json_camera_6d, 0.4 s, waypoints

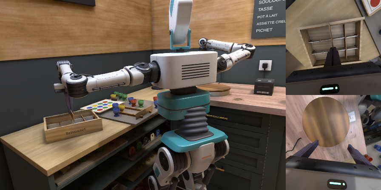R 461 -143 1452, 5 97 25, -92 14 -37, 128. L -419 92 1089, 5 97 25, 88 -16 45, 2. Base. Camera 457, -5 -97 -25
{"right": {"position": [0.461, -0.143, 1.452], "rotation": [0.391, 0.210, -0.896, -0.919, 0.142, -0.368], "gripper": 0.128}, "left": {"position": [-0.419, 0.092, 1.089], "rotation": [-0.478, -0.192, 0.857, 0.877, -0.161, 0.453], "gripper": 0.002}, "base": [0.000, 0.000, 0.000]}

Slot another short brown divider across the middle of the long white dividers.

{"right": {"position": [0.461, -0.143, 1.452], "rotation": [0.391, 0.210, -0.896, -0.919, 0.142, -0.368], "gripper": 0.128}, "left": {"position": [-0.418, 0.114, 1.095], "rotation": [-0.479, -0.200, 0.855, 0.877, -0.158, 0.454], "gripper": 0.000}, "base": [0.000, 0.000, 0.000]}
